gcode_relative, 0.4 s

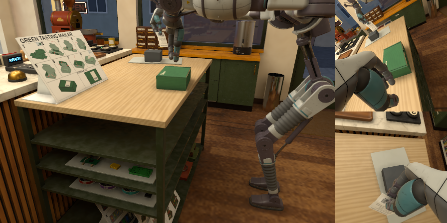R 865 -170 1078, -43 36 -83, 70 -45 -55, 0, tips 21 49 153, 30 65 155, 6 67 154. L 552 560 1058, 0 0 -100, -35 94 0, 25, tips 22 -35 153, 30 -81 155, 6 -80 155. Base. Camera 290 1557 1240, 26 -88 -39, -96 -29 1

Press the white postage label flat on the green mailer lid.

T1 G91 G1 X-33.5 Y50.3 Z3.7 A-4.1 B-3.6 C24.8 S0.6
T2 G91 G1 X0.0 Y0.0 Z0.0 A0.0 B0.0 C0.0 S24.8
